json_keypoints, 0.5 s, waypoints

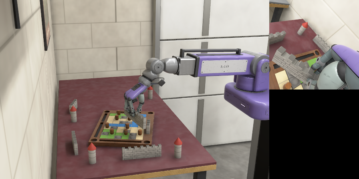R 690 112 124, 0 0 -100, 97 24 0, 9, tips 15 34 122, 24 58 122, 6 58 123, -8 28 64, -17 31 56. Base. Camera 981 1395 672, -21 -93 -32, -97 22 -1
{"arm": {"points": [689.6, 112.4, 243.8, 675.9, 108.7, 123.8, 703.7, 115.6, 123.9], "thumb": [14.9, 34.1, 121.6], "index": [23.7, 57.5, 121.8], "middle": [5.8, 58.0, 122.8], "ring": [-7.8, 28.2, 64.4], "little": [-16.7, 30.6, 56.0]}, "base": [0.0, 0.0, 0.000]}

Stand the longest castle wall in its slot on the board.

{"arm": {"points": [689.0, 112.4, 244.4, 679.5, 109.8, 124.4, 698.9, 114.6, 124.4], "thumb": [17.9, 55.1, 112.6], "index": [21.7, 47.7, 119.1], "middle": [6.0, 47.6, 118.1], "ring": [-8.0, 28.3, 62.8], "little": [-16.4, 30.5, 57.3]}, "base": [72.3, -14.8, 0.002]}
